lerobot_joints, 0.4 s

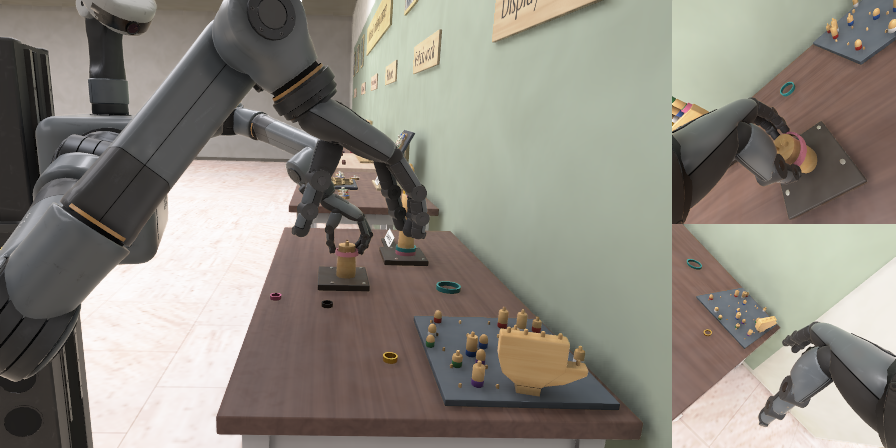R joints -13 66 58 129 84 -104 16, 374 -477 1035, 0 0 -100, 100 0 0, 96, tips 17 -13 122, 29 106 123, 6 107 125, -18 107 121. L joints 84 75 -86 114 -115 51 -123, 540 124 827, 2 0 -100, -98 22 -2, 51, tips 17 -11 123, 26 -79 124, 6 -79 125, -15 -73 121. Torso joints 512. Base. Camera 223 -974 1156, 24 94 -23, 97 -25 3
{"right_j1.pos": -13.1, "right_j2.pos": 65.6, "right_j3.pos": 58.2, "right_j4.pos": 129.0, "right_j5.pos": 84.0, "right_j6.pos": -103.5, "right_j7.pos": 15.9, "right_grip.pos": 100, "right_thumb_x.pos": 16.8, "right_thumb_y.pos": -12.7, "right_thumb_z.pos": 121.9, "right_index_x.pos": 29.1, "right_index_y.pos": 106.0, "right_index_z.pos": 123.5, "right_middle_x.pos": 5.6, "right_middle_y.pos": 107.0, "right_middle_z.pos": 124.6, "right_ring_x.pos": -18.0, "right_ring_y.pos": 106.8, "right_ring_z.pos": 121.1, "left_j1.pos": 84.4, "left_j2.pos": 75.4, "left_j3.pos": -85.7, "left_j4.pos": 114.0, "left_j5.pos": -115.3, "left_j6.pos": 51.0, "left_j7.pos": -123.1, "left_grip.pos": 53, "left_thumb_x.pos": 16.6, "left_thumb_y.pos": -11.2, "left_thumb_z.pos": 123.3, "left_index_x.pos": 26.5, "left_index_y.pos": -78.7, "left_index_z.pos": 124.3, "left_middle_x.pos": 5.6, "left_middle_y.pos": -79.0, "left_middle_z.pos": 124.7, "left_ring_x.pos": -14.9, "left_ring_y.pos": -73.0, "left_ring_z.pos": 121.1, "t1.pos": 512.4, "forward.pos": 0.0, "left.pos": 0.0, "turn_left.pos": 0.0}

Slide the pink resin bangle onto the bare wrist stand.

{"right_j1.pos": -13.1, "right_j2.pos": 65.7, "right_j3.pos": 58.3, "right_j4.pos": 129.0, "right_j5.pos": 84.1, "right_j6.pos": -103.6, "right_j7.pos": 15.9, "right_grip.pos": 100, "right_thumb_x.pos": 16.8, "right_thumb_y.pos": -12.7, "right_thumb_z.pos": 121.9, "right_index_x.pos": 29.1, "right_index_y.pos": 105.9, "right_index_z.pos": 123.5, "right_middle_x.pos": 5.6, "right_middle_y.pos": 107.0, "right_middle_z.pos": 124.6, "right_ring_x.pos": -18.0, "right_ring_y.pos": 106.8, "right_ring_z.pos": 121.1, "left_j1.pos": 81.1, "left_j2.pos": 71.7, "left_j3.pos": -89.2, "left_j4.pos": 112.3, "left_j5.pos": -123.2, "left_j6.pos": 47.6, "left_j7.pos": -117.7, "left_grip.pos": 38, "left_thumb_x.pos": 17.7, "left_thumb_y.pos": -21.1, "left_thumb_z.pos": 122.7, "left_index_x.pos": 25.6, "left_index_y.pos": -72.8, "left_index_z.pos": 123.7, "left_middle_x.pos": 5.6, "left_middle_y.pos": -75.6, "left_middle_z.pos": 123.9, "left_ring_x.pos": -15.2, "left_ring_y.pos": -72.9, "left_ring_z.pos": 121.1, "t1.pos": 511.6, "forward.pos": 0.0, "left.pos": 0.0, "turn_left.pos": 0.0}
